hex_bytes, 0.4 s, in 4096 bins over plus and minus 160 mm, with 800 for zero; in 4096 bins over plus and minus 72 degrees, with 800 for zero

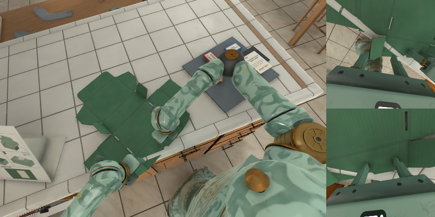R -21 713 201, 0 100 0, 67 0 74, 70. L -138 670 64, 18 96 21, 65 -28 71, 61. Base. Camera 1648, -5 91 42, 100 5 0

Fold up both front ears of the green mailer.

8008008008008008005DC7FE9196F77347FD7FB745800800800
